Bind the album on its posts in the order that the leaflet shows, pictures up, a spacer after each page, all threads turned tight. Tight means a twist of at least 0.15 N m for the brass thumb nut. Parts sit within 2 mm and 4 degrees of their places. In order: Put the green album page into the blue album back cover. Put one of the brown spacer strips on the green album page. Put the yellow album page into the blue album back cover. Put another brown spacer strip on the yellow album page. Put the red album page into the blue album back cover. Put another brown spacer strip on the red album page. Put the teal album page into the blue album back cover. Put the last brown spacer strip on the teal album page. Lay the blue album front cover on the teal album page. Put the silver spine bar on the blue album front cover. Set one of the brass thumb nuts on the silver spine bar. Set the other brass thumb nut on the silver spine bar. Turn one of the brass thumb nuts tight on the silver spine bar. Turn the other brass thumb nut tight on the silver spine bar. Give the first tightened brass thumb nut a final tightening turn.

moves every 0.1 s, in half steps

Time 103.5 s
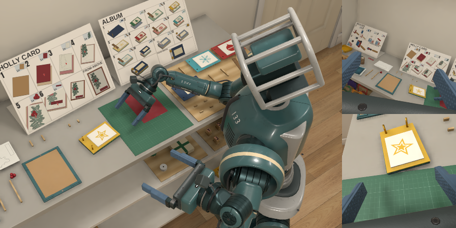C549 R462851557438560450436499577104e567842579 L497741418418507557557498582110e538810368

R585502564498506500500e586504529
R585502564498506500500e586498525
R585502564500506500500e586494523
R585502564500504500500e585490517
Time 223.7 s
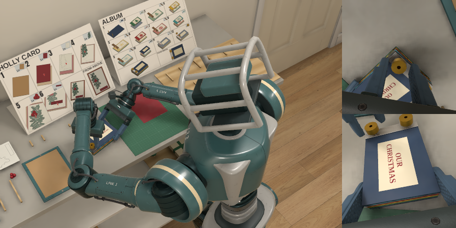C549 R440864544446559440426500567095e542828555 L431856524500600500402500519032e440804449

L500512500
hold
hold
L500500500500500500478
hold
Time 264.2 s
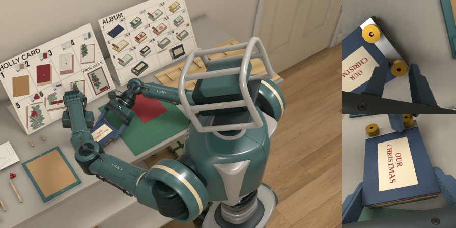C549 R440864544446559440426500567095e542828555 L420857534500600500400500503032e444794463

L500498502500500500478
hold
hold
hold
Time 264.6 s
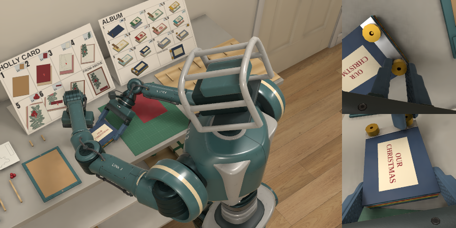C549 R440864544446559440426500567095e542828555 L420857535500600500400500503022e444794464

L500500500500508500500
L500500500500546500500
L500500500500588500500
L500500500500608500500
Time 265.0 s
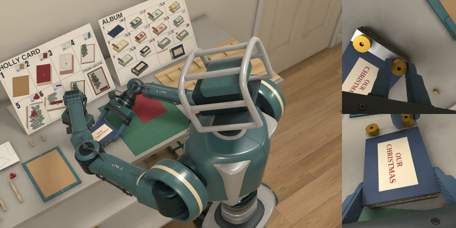C549 R440864544446559440426500567095e542828555 L420857535500600500406500535022e444793464

L500500500500612500500
L500500498500612500500
L500500498500612500500
L500500498498612500500
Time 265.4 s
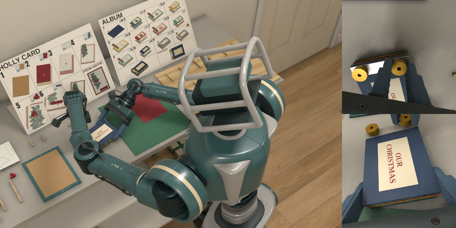C549 R440864544446559440426501567095e542828555 L420857535500600501473499596022e443793463

L500500500498612500500
L500500500498612500500
L500500500500612500500
L500500500500612500500
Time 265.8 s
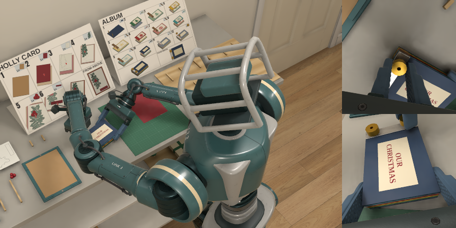C549 R440864544446559440426501567095e542828555 L420857535500600500544499590022e443792463

L500500500498612500500
L500500500498612500500
L500500500500612500500
L500500500500612500500
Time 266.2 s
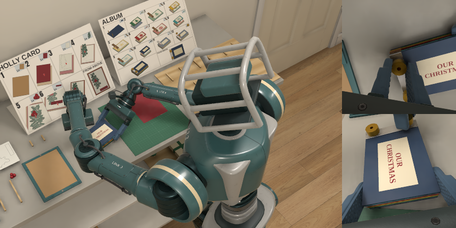C549 R440864544446559440426500567095e542828555 L420857535500600500596500528022e444791464

L500500500500612500500
L500500500500612500500
L502500500500612500500
L502500500500612500500
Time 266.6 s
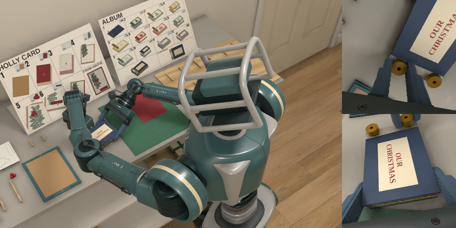C549 R440864544446559440426500567095e542828555 L420857535500600500585500448022e443791464

L500500500500612500500
L500500500498612500500
L500500500498612500500
L500500500498612500500
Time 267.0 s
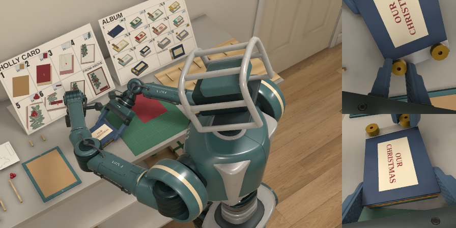C549 R440864544446559440426501567095e542828555 L420858535500600500508500400022e443790464

L500500500500612500500
L500500500500612500500
L500498500498612500500
L500498500498612500500
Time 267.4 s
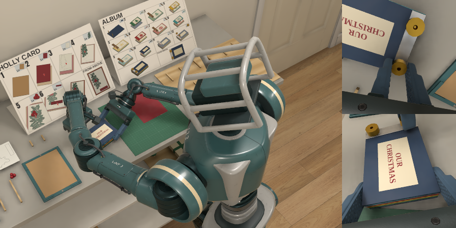C549 R440864544446559440426500567095e542828555 L420858535500600500432500427022e443790464

L500500500498604500500
L502500500500566500500
L502500500500524500500
hold
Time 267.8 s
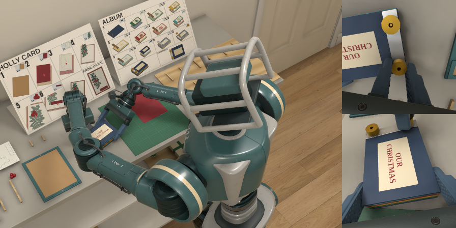C549 R440864544446559440426500567095e542828555 L420858535500600500409501459022e443790464

hold
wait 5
L502498500500500500510
L502498500500500500509
hold
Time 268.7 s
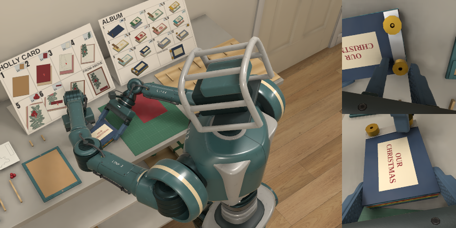C549 R440864544446559440426500567095e542828555 L421857535501600500409501459031e443790464

hold
L498500500498476500500
L498500500498432500500
L500500500500400502500
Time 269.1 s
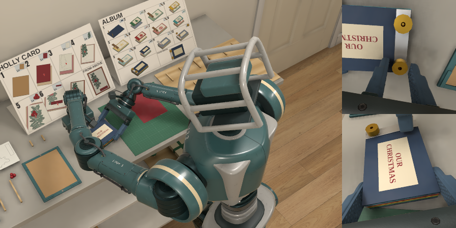C549 R440864544446559440426500567095e542828555 L420857535500600500427500432031e444790464

L500502500500390502500
L500502500500388500500
L500500500502388500500
L500500500502388500500
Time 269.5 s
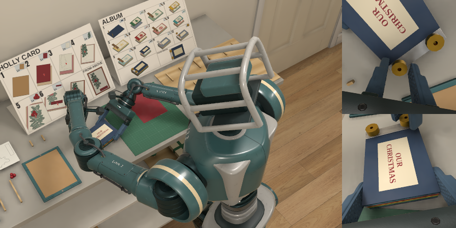C549 R440864544446559440426500567095e542828555 L420857535500600500501500400031e443790464

L500500500500388500500
L500500500500388500500
L500500500500388500500
L500500500500388500500
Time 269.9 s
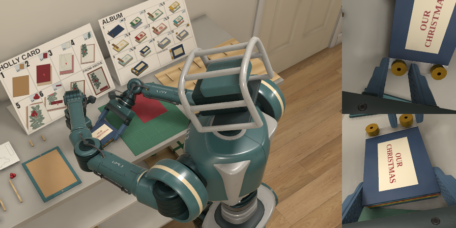C549 R440864544446559440426500567095e542828555 L420858535500600500575500434031e443790464

L502500500500388500500
L502500500500388500500
L500500498500388500500
L500500500500388500500
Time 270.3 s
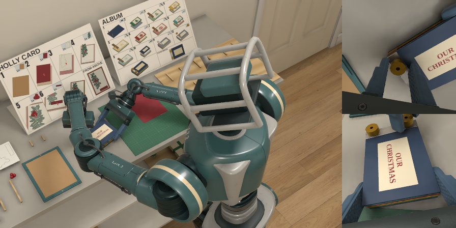C549 R440864544446559440426500567095e542828555 L421857535500600500599500511031e444791464

L500500500500388500500
L500500500500388500500
L500500500500388502500e502510498
L500500500500388502500
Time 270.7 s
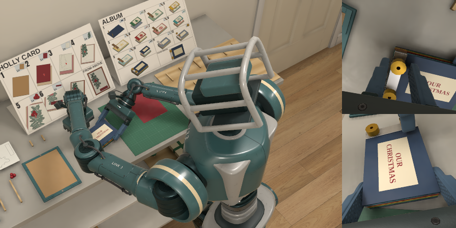C549 R440864544446559440426500567095e542828555 L421857535500600500559500581031e444792464

L500500500500388500500
L500500500500388500500
L500500500500388500500
L500500500500388500500
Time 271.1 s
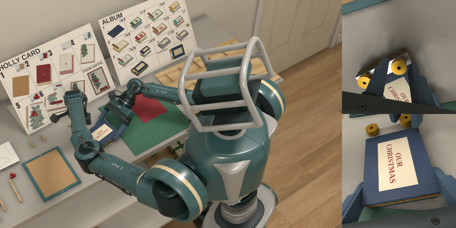C549 R440864544446559440426500567095e542828555 L420857535500600500479500598031e444793464

L500500500500388500500
L502500500500388500500
L500500500500388500500
L500500500500388500500
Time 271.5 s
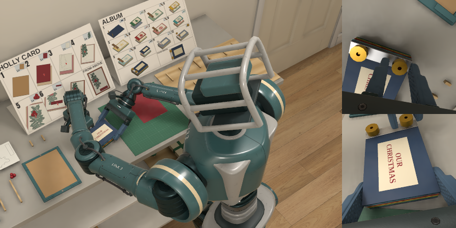C549 R440864544446559440426500567095e542828555 L420857535500600500414500550031e444793464

L500500500500388500500
L500500500500414500500
L500500500500458500500
hold
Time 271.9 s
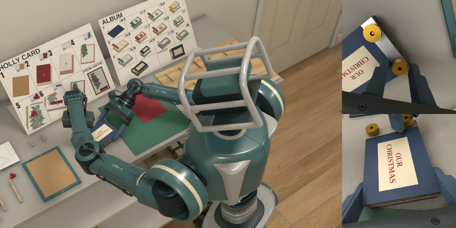C549 R440864544446559440426500567095e542828555 L421857535500600500400500503031e444794464

hold
L500500500500500500480
hold
hold
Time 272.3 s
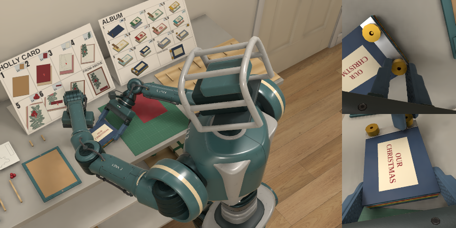C549 R440864544446559440426500567095e542828555 L420857535500600500400500502022e444794464

hold
L502500500500526500500
L502500500500570500500
L500500500500602500500
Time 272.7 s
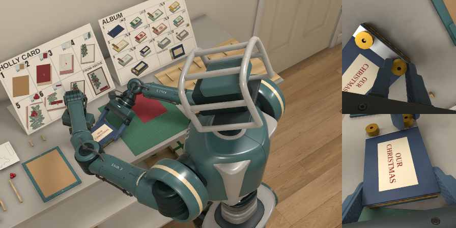C549 R440864544446559440426500567095e542828555 L420857535500600500403500525022e444794463

L500500500500612500500
L500500500500612500500
L500500500500612500500
L500500500498612500500
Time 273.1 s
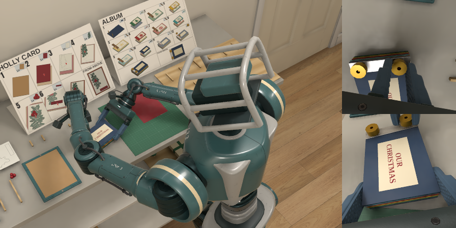C549 R440864544446559440426500567095e542828555 L420857535500600501454499589022e444793463

L500500500498612500500
L502500500498612498500
L502500500500612498500
L502500500500612500500
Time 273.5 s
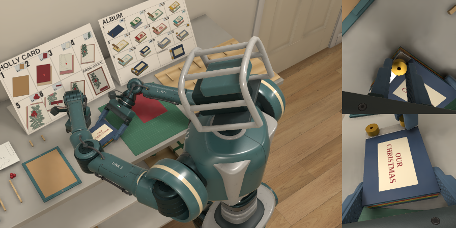C549 R440864544446559440426500567095e542828555 L420858535500600500544500590022e444792464

L500500500500612500500
L500500500498612500500
L500500500498612500500
L500500500500612500500
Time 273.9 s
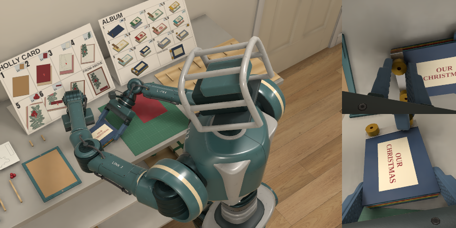C549 R440864544446559440426500567095e542828555 L420858535500600500596500528022e444791464

L502500500500612500500
L502500502500612500500
L502500502500612500500
L502500502500612500500
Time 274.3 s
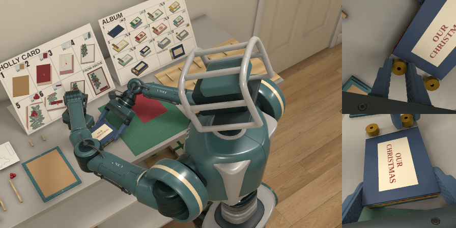C549 R440864545446559440426500567095e542828555 L420858535500600500590500457022e443791464

L502500500500612500500
L502500500500612500500
L502500500498612498500
L502498500498612498500
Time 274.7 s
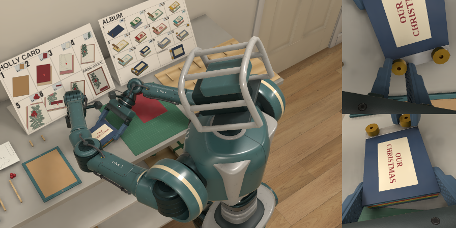C549 R440864545446559440426501567095e542828555 L420858535500600500518500402022e443790464

L502498500498612500500
L502498500500614500500
L500500500500612498500
L500500502498612498500
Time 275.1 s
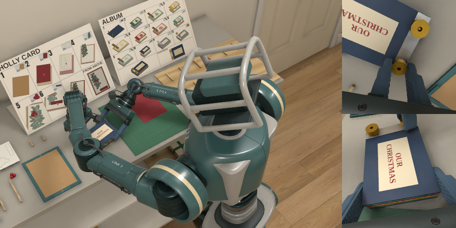C549 R440864544446559440426501567095e542828555 L420858535500600500440501420022e443790464

L500498500498612500500
L502498500500588500500
L502500500500544500500
hold
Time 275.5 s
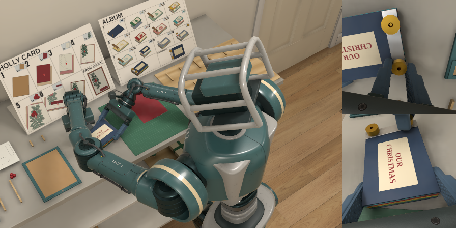C549 R440864544446559440426500567095e542828555 L420858535500600500408500460022e443790464

hold
L502498500500500500510
L502498500500500500509
hold
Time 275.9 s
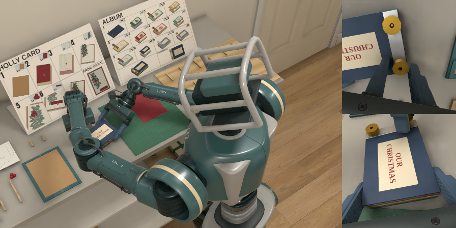C549 R440864544446559440426500567095e542828555 L421858535500600500408501460031e443790464

hold
L498502500498490500500
L498502500500452500500
L500500500500412500500
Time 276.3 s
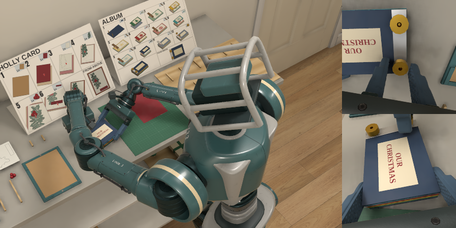C549 R440864544446559440426500567095e542828555 L421858535500600500415500447031e444790464

L500500498500392500500
L500500500500390500500
L500500500500388500500
L500500500500388500500
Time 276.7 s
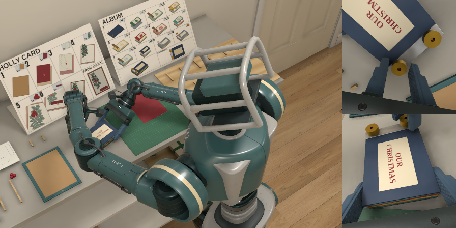C549 R440864544446559440426500567095e542828555 L420858535500600500480500402031e443790464

L500500500500388500500
L500500500500388500500
L500500500500388500500
L500500500500388500500
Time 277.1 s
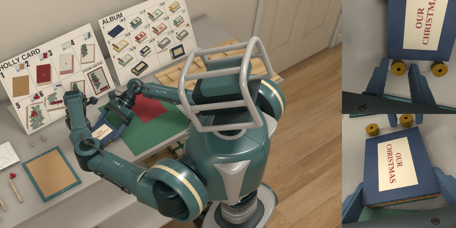C549 R440864544446559440426500567095e542828555 L420858535500600500567500426031e444790464

L500500500500388502500
L500500500500388502500
L500500500500388500500
L500500500500388500500
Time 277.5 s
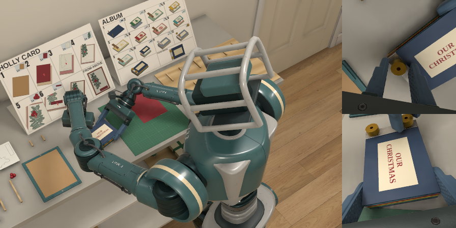C549 R440864544446559440426500567095e542828555 L420858535500600500600500501031e444791464

L502500500500388500500
L502500500500388500500e502512498
L500500500500388500500
L500502500500388500500
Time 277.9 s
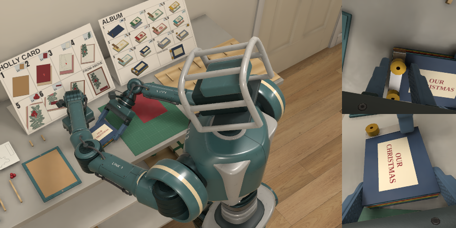C549 R440864544446559440426500567095e542828555 L421858535500600500567500574031e444792464

L500500500500388500500
L500500500500388500500
L500500500500388502500
L500500500500388500500
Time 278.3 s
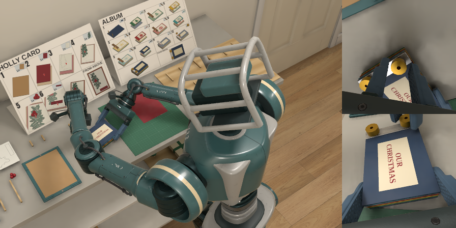C549 R440864544446559440426500567095e542828555 L421858535500600500490500599031e444793464

L500500498500388500500
L500500500500388500500
L500500500500388500500
L500500500500388500500
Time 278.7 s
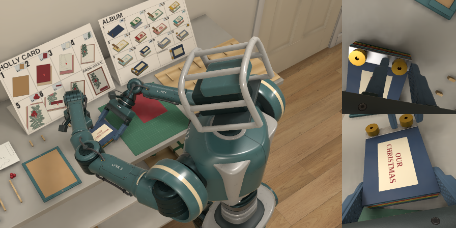C549 R440864544446559440426500567095e542828555 L420858535500600500426500567031e444793464

L500500500500388500500
L502500500500396500500
L500500500500434500500
hold
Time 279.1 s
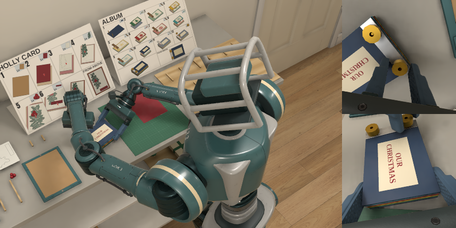C549 R440864544446559440426500567095e542828555 L420858535500600500400500504031e444794463

hold
L500500500500500500480
hold
hold
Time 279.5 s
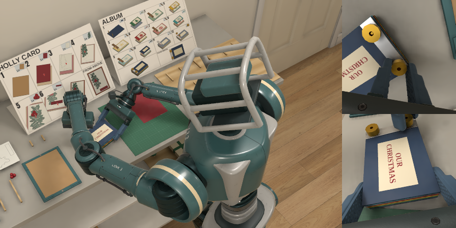C549 R440864544446559440426500567095e542828555 L420858535500600500400500502022e444794464

hold
L502500500500508500500
L502500500500548500500
L502500502500588500500
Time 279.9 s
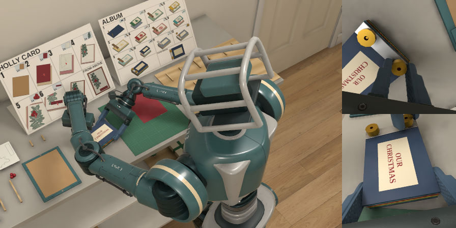C549 R440864544446559440426500567095e542828555 L420858534500600500403500526022e444794463

L502500502500608500500
L502500502500612500500
L502500500500612498500
L502500500498612498500
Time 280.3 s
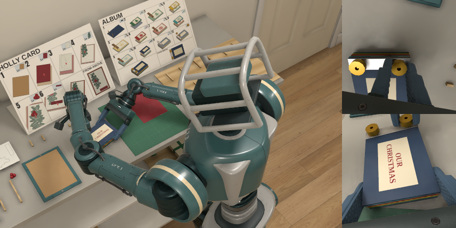C549 R440864544446559440426500567095e542828555 L420858535500600500445500583022e444793463

L502500500498612500500
L500498500500612500500
L500498500500612498500
L500498500500612500500
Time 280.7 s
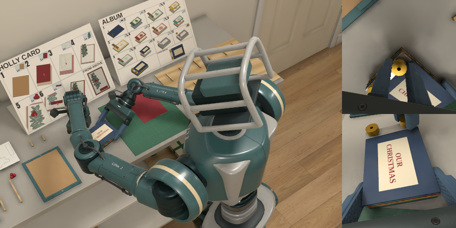C549 R440864544446559440426500567095e542828555 L420858535500600500525500597022e444792464

L502500500500612500500
L502500500498612500500
L502500500498612500500
L500498500500612500500
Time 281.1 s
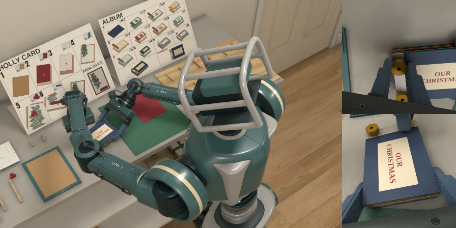C549 R440864544446559440426500567095e542828555 L420858535500600500588500547022e444792464

L500498500500612500500
L500498500500612500500
L502500500500612500500
L502500500498612500500
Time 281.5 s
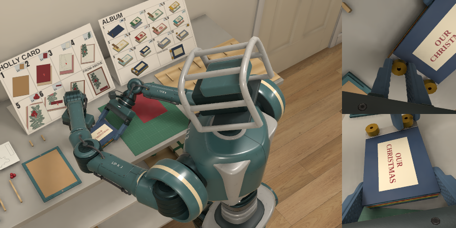C549 R440864544446559440426500567095e542828555 L420858535500600501594500466022e443791463

L502500500498612500500
L500498502500612500500
L500498502500612498500
L500498500500612498500
